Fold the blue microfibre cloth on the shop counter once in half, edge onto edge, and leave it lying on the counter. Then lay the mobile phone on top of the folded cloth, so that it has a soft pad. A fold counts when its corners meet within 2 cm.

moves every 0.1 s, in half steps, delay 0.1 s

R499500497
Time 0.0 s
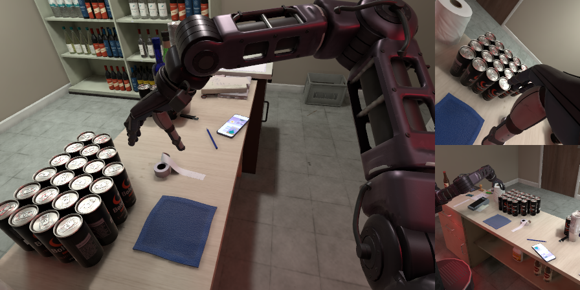C538 R465565339500600500402500522081t513490603i518589604m503590605r489590602l476588586e554521347

R499504497
R501516498e502518501
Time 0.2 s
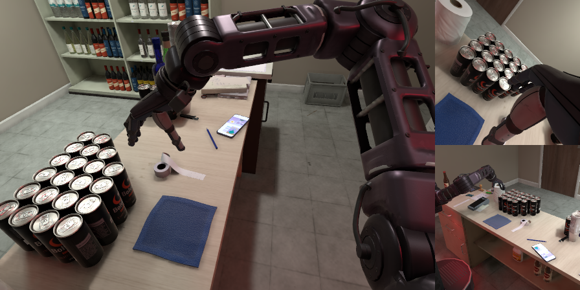C538 R465565339500600500402500522081t513490603i518589604m503590605r489590602l476588586e554521347

R501532498e502536501
R501544498e501548503
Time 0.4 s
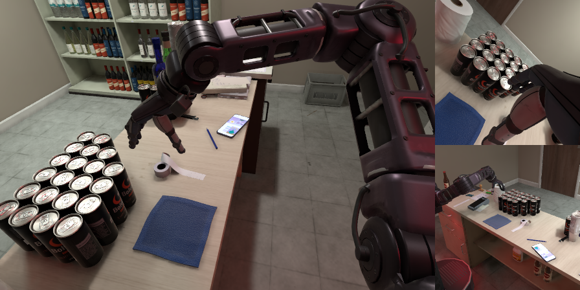C538 R466569339500600500402500522081t513490603i518589604m503590605r489590602l476588586e555525347

R499552497e501548504
R499548497e499544502
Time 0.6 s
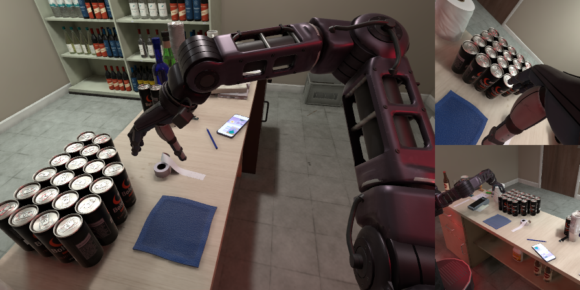C538 R466573339500600500402500522081t513490603i518589604m503590605r489590602l476588586e555527347

R499544497e500544500
R501542498e502546501
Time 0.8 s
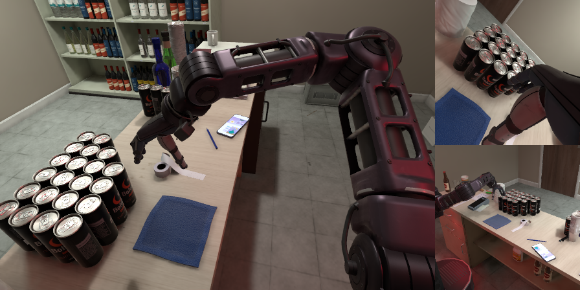C538 R465578339500600500402500522081t513490603i518589604m503590605r489590602l476588586e554532347

R501540498e502546501
R501540498e502546501
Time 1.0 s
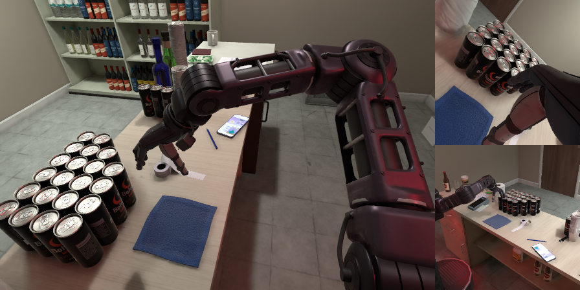C538 R466584339500600500402500522081t513490603i518589604m503590605r489590602l476588586e554539347

R499538497e500544500
R499530497e501540498
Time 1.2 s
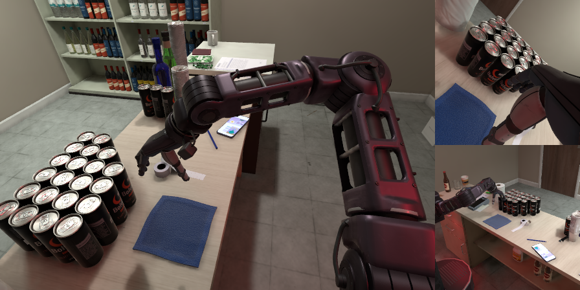C538 R466588339500600500402500522081t513490603i518589604m503590605r489590602l476588586e554543347

R499516497e501526498
hold
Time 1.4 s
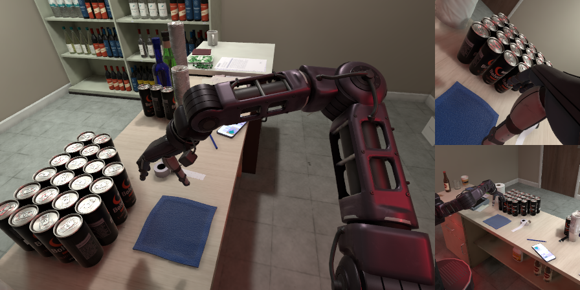C538 R465590339500600500402500522081t513490603i518589604m503590605r489590602l476588586e554545347

hold
hold
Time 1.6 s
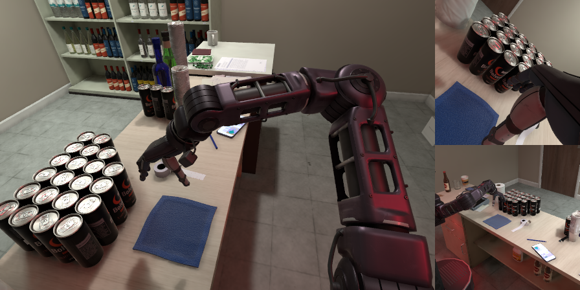C538 R465590339500600500402500522081t513490603i518589604m503590605r489590602l476588586e554546347

hold
R499504496500494500500t500503501i500497501m500496500r500497500l500498501
R500508494500488500500t500512501i500488501m500488500r500488500l500491504
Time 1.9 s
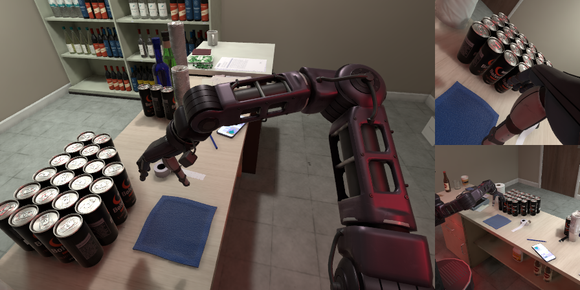C538 R465590339500600500402500522081t513490603i518589604m503589605r489590602l476588586e554547347

R500514489500480500500m500488500r500488500
R498518487502472501500t500512500i500489500m500488500r500489500
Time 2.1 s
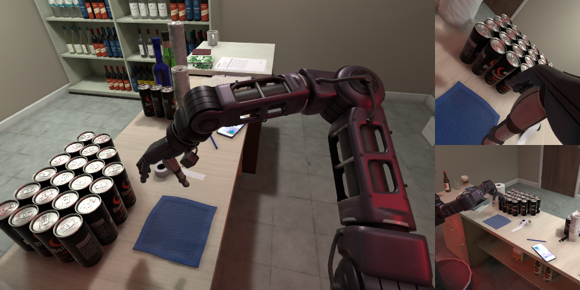C538 R465591338500600500401500516072t513497605i518581606m503582605r489582602l476582588e554549348

R497522484502466501500t500510500i500490500m500488500r500488500l501489503
R498524482500464500500t500512500i500489500m500488500r500488500l501482502
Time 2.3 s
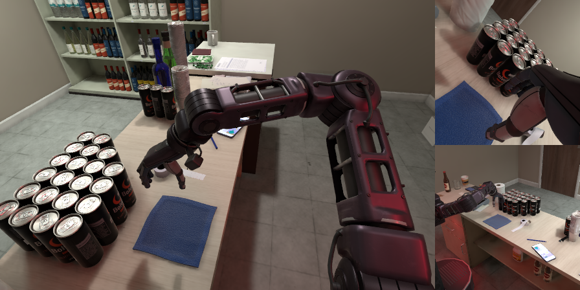C538 R465593337500600501400500505059t513504605i518575606m503575605r490576602l476579590e554552350

R500524483500464500500t500513500i500489500m500488500r500488500
R500522483500464500500t500511500i500490500m500493500l500495500
